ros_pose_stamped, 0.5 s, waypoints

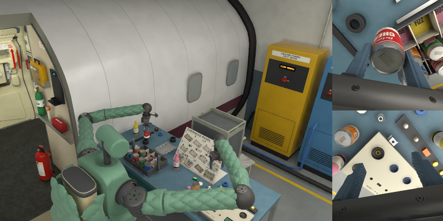R 737 -289 241, 0 0 -100, 87 -49 0, 76. L 737 443 205, 1 0 -100, -69 -72 -1, 51. Base. Camera -604 -1103 1447, 63 62 -46, 71 -70 3
right_pose: {position: {x: 0.7373, y: -0.2889, z: 0.2406}, orientation: {x: -0.864, y: -0.504, z: -0.001, w: 0.001}}
right_gripper: {position: 0.0761}
left_pose: {position: {x: 0.7366, y: 0.4428, z: 0.2050}, orientation: {x: -0.929, y: 0.371, z: -0.002, w: 0.003}}
left_gripper: {position: 0.0514}
base: {forward: 0.0000, left: 0.0000, turn_left: 0.000}

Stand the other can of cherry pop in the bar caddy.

right_pose: {position: {x: 0.7376, y: -0.2895, z: 0.2404}, orientation: {x: -0.864, y: -0.504, z: -0.001, w: 0.002}}
left_pose: {position: {x: 0.6168, y: 0.2828, z: 0.1851}, orientation: {x: -0.925, y: 0.380, z: -0.002, w: 0.000}}
left_gripper: {position: 0.0435}
